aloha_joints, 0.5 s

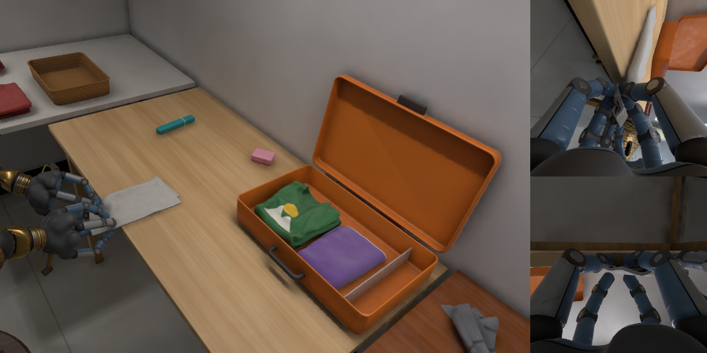R joints 68 33 -141 92 -55 -53 57, 585 -50 5, 90 16 -41, 16 75 64, 29, tips 0 -24 179, 24 0 179, 0 25 179, -24 0 179. L joints 54 50 -144 90 -63 -40 -14, 592 50 2, 76 -50 -41, 63 43 64, 5, tips 0 13 176, 14 -3 175, 3 -12 175, -12 4 176. Torso joints 496. Base. Camera 364 -925 850, 53 58 -61, 78 -62 8
[0.944, 0.866, -2.514, 1.574, -1.094, -0.701, -0.240, 0.02, 0.000, 0.013, 0.176, 0.014, -0.003, 0.175, 0.003, -0.012, 0.175, -0.012, 0.004, 0.176, 1.189, 0.571, -2.465, 1.603, -0.959, -0.932, 0.991, 0.15, 0.000, -0.024, 0.179, 0.024, 0.000, 0.179, 0.000, 0.025, 0.179, -0.024, 0.000, 0.179, 0.496, 0.000, 0.000, 0.000]

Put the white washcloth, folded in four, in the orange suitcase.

[0.944, 0.866, -2.514, 1.574, -1.095, -0.701, -0.239, 0.00, 0.000, -0.005, 0.165, -0.012, 0.000, 0.158, 0.000, 0.014, 0.158, 0.014, 0.000, 0.157, 1.181, 0.589, -2.475, 1.604, -0.966, -0.907, 1.001, 0.00, 0.000, -0.007, 0.172, 0.001, 0.000, 0.168, 0.000, 0.001, 0.168, -0.001, 0.000, 0.168, 0.496, 0.000, 0.000, 0.000]
